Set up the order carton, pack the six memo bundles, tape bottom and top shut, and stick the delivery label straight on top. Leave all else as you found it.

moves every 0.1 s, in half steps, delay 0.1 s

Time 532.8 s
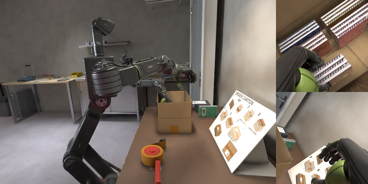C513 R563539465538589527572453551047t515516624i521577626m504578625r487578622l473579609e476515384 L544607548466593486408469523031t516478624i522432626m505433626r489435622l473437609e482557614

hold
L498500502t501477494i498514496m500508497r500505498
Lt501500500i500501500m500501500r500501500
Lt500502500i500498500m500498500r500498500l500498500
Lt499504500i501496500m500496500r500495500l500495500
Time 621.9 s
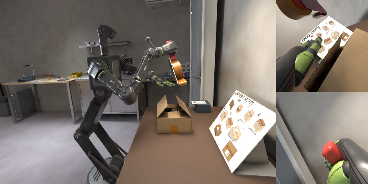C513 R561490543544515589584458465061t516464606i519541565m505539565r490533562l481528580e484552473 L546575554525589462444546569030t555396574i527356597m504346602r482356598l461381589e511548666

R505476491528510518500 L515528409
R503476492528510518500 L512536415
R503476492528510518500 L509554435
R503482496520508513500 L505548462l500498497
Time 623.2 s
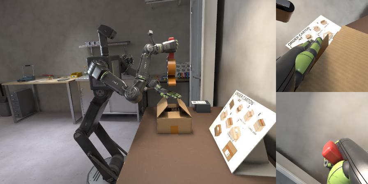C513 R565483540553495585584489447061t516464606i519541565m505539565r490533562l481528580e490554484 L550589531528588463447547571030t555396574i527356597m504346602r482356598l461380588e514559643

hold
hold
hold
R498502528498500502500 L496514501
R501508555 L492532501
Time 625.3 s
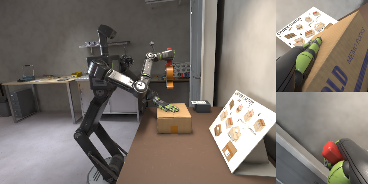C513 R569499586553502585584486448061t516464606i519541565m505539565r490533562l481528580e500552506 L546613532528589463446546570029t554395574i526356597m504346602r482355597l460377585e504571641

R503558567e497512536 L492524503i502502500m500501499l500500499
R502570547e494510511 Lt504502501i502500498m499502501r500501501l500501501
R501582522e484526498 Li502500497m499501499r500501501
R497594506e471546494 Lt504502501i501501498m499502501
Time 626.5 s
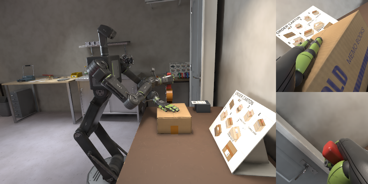C513 R571549602553502585584486448061t515464606i519541565m505539565r490533562l481528580e485574514 L546613532526589463445545571031t555396574i527355595m504345599r482354596l460377585e505571641

Lt505503502m501502503
Lr500504505
R499496496 Li500502502
R499496492 Lt506503501m501502503
Lt505503501i500502502r500505505
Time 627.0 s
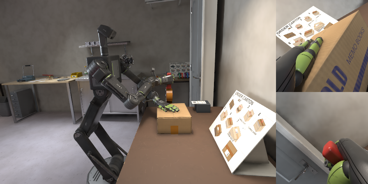C513 R571549603553502585584486448061t515464606i519541565m505539565r490533562l481528580e485573514 L546613532527589463446545571030t556396574i527356596m504346601r482354597l460377585e505571641

Lm500503503l501501502
R498496498 Lt505503501m500502502
Li500502503m500502503
R499496494 Lt504503501m500503504
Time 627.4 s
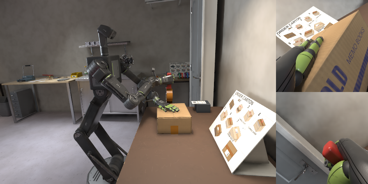C513 R571549602553502585584486448061t515464606i519541565m505539565r490533562l481528580e485573514 L546613532527589463446546570031t558397574i527356596m504346601r482355597l460377585e505571641

R496498473 Lt503503501m500503504r500505505l501504504
R492498453e492500458 Lt502502501i499501501m500504505r500505506l501501501
R493498449e492498454 Lt503502501m500504504l501504503
R494498455e494496459 Lt503502501m500505505l500501500
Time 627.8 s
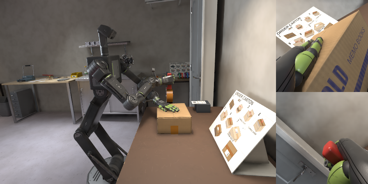C513 R571549597553502585584486448061t515464606i519541565m505539565r490533562l481528580e484574509 L546613532527589463446546571031t556397574i527356597m505346602r483355597l461378586e505571641

R494500459498500500500e493496461 Lt502502502i499502502m500503502
R496498457i502503499m501502499r501504497l503500498e494492459 Lt501501501
R496498455i503504499m501503498r502504497l502499496e494490457 Lt502501501i500502502m500502501
R496500457m501504497r502504497e493494461 L492526503m500502501r500504504l500499500
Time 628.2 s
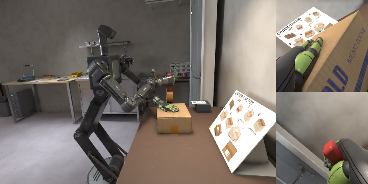C513 R570548589553499585584488447061t515464606i520541564m505539565r490533563l482529580e481575503 L546613532527589463446546570030t556397575i527357597m504347603r482355598l461378585e505571641

R496500471l502499496e498492471 Lt501501501m500502501
Ri500503496m499503494r499502493l501499496e507488481 Lt502501501m501502501l500500501
R501498492i498502495m497502493r498501492l501499496 Lm501502500l500501500
hold
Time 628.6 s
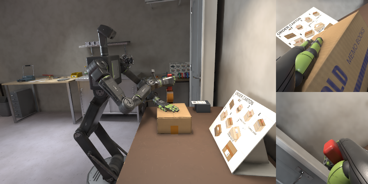C513 R569548584553498585584488447062t515464606i522542566m507539567r493533566l483528576e478576500 L546613532527589462446546570030t556397575i526357597m504347602r482355598l460377585e504572641

R501500490 L494526503t502501501m501505502l500499499
R500500484i500501498m500503497l501500498 L494528503m501503501l500500501
R499500480i500503497m500504496l501500497 L494532503m501499497l500500501
Rl501499496 Lm501501501r502504505l500501500
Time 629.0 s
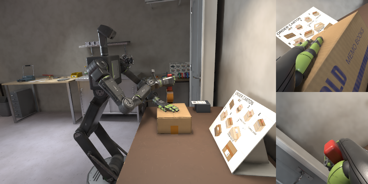C513 R569548583553497585584489447061t515464606i521541565m505538566r492532565l482528574e478576499 L546613532527589463446546570030t557396574i526356596m504347600r481355597l460376584e504572641

Lm501501502l500503503
Ri499503496m499503495l501499497 Lt501501502i502503503m500499501r503505505l500501500
Rm498503495 Lt500501502m500501502r503504504
R501496490 Lt500501502m499501502r503504504l499500498
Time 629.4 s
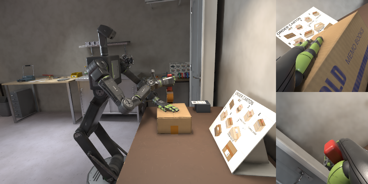C513 R569548582553497585584489447061t516464606i521541565m506538567r492532565l482527572e477576499 L546613532527589463446546570030t557396574i526356596m505347600r481355597l460378586e504572641

R501478490 Lt501502502m499501503r503504505
R501458492e534458470 Lm499500502l500500498
R501450492e541450469 Lt501501501i502503503m500500501l500500498
R501450492e538452471 Lt500501501l500500497
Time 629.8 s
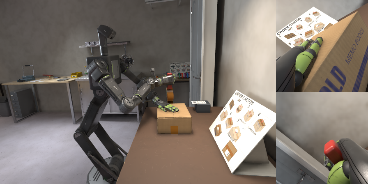C513 R569544582553496585584489447061t515464606i520541565m505538567r492532565l482528572e480574498 L546613532527589463446546570030t556396574i527357597m504346601r483355598l460378586e504572641

R501452494e538454475 Li501503504m500500499r501504504l499500497
R500458498e535456481 Li500503504m499500500r501503503l499500497
R500464500e532460484 Lt500501502m499501501l499500497
R502466500e530462488 Lt500501502i500503503m499502503r501504505l500500501
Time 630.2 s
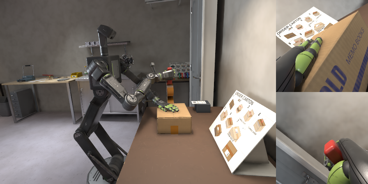C513 R569535583553497585584489447061t515464606i520541565m505538566r492532565l482528572e485569497 L546613532527589462446546570030t555396574i528357597m505346601r483355597l460378584e504572641

R502466500490498501500e528464488 Lm500502502r501505505l500500502
R500470498e522468489 Lt501501502r501505505
R499486496494500501500i501502498m501503498l501500499e511482491 Lr501504504l501502503
R499504496i502503497m502504498r499502495l501500498e499498494 Lt501501501m501502502r501505505l500500501
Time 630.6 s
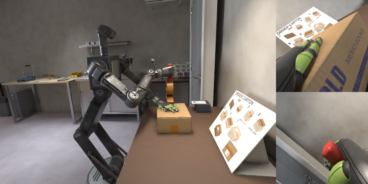C513 R569528583553499585584487448061t515464606i520541565m504539565r491533562l482527570e489564496 L546613532527589462446546570030t555396574i527357597m504346601r483355597l460377584e504572641

R499514494i503503496m503504497l501500497e493506495 Lt501501501m501502503l500499500
R499514492500500500500r499502494l500500496e491508495 Lt501501501
R497514494i502502495m501504496r499502494e491508495 Li501503504l500501501
R497512494i500502494m500503495r498502494l500500497e493508495 Lt500501502m501503503r502505506l500500499
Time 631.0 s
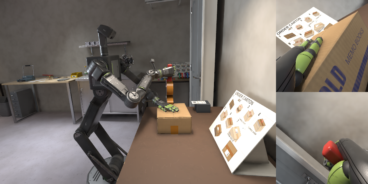C513 R569530582553500585584486447062t515464606i522541565m507540565r491532562l481527568e488566496 L546613531527589462446546570030t556396574i527357597m504346601r482355597l460376584e504572641

R499510494500500502500e494504497 Ll500500499
R501508496502500502500e496504497 Li501503503l500501500
R503508496e496504499 Lt501501501i501502502l500501501
Re496506501
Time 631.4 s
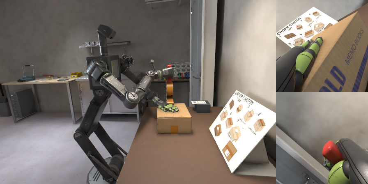C513 R568531582553500585584486448061t515464606i521541564m507540565r490532561l480527566e487566495 L546613531527589462446546570030t556396575i526357597m504346601r482355597l460377584e504572641

Li501503503
Ll500501501
R501506492 L497528506
R499504476508500501500e486510486 L497516506l500501501
R498500459510500499500e479510475 L493502505l500501501
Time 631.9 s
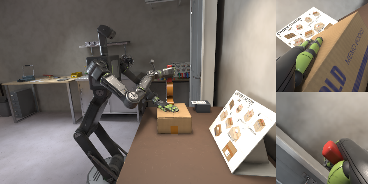C513 R569531582553501585584486448061t515464606i521541564m507540565r490532561l480527566e487566495 L546613532527589463446546570030t556396574i527357597m504346601r482355597l460378585e504572641

R495500451512500500500e474510470 L483492506
R493498451512500500500e470514472 L466484509504502503500t500501501m500503503l500499500
R491500450512500500500e465524479 L435484517506502503500t499499500r501503503l500499500
R491500448514500500500 L412490522506500503500t499499499i500499499m500499499r500502502
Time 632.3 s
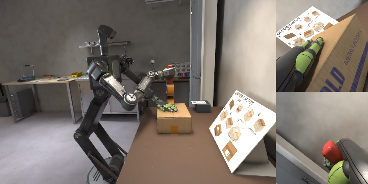C513 R568529573553495585584489447061t515464606i521540564m507540565r490532561l480527566e483566488 L543611533526590465446544571028t557397575i527359599m505348604r483358601l460378586e505571643

R493500447514500500500 L408494522505500505500i499497497m500498498r499497497
R495502447512500500500 L423496518t499499499r499496496
R495502451512500500500e460526495 L452506510504502503500t501500500m500499499r499496496
R496504457512502500500e461532505 L481514503t500500499
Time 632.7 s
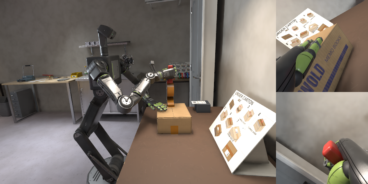C513 R567528563552489585584492447061t515464606i521540564m507540565r490532561l480527566e477569483 L526610537524591468445540573029t556396575i527357598m505348603r483358601l460377586e498575648

R496504459512502500500e466524497 L498516502t501500500
R496506457512500500500e469516490 L500518502t497499500r500501501
R496506457512500500500e469514488 L500520502t494498500
R496506453512500500500 L498524500t496499500i500502502m500502503r500502501
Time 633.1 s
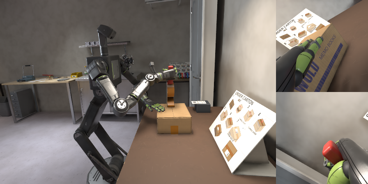C513 R566527554552482583584495446061t515464606i521540564m507540565r490532561l480527566e470573481 L522612538524592468445540573031t557397574i526355595m505345600r483354596l460377586e496576649

R494508439512500500500 L498524502t501500500m500503504r500502502
R492510424514502500500 L500520502t502500500i501504505m500504505r500503503l500501501
R492512412516502498500i499502499m498501499l501500498e445520486 L500518502t502501500i501504505m500504504r500503503
R491514408516500498500i499504499m497502498l500500497 Lt501501500m500504505r500503504
